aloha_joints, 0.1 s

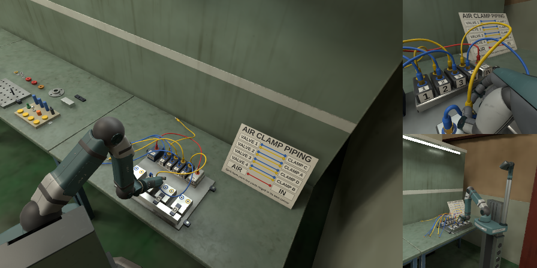R joints 81 48 136 -61 56, 174 -468 72, 57 -40 -72, -53 -85 5, 1, tips 19 36 106, 18 59 108, 7 44 63. Torso joints 700. Base. Camera -521 -116 1156, 54 -48 -70, -60 -80 9
[1.406, 0.838, 2.377, -1.068, 0.969, 0.01, 0.019, 0.036, 0.106, 0.018, 0.059, 0.108, 0.007, 0.044, 0.063, 0.700, 0.000, 0.000, 0.000]

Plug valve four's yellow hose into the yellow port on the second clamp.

[1.406, 0.862, 2.364, -1.088, 0.915, 0.01, 0.020, 0.056, 0.094, 0.022, 0.041, 0.096, 0.007, 0.045, 0.064, 0.700, 0.000, 0.000, 0.000]
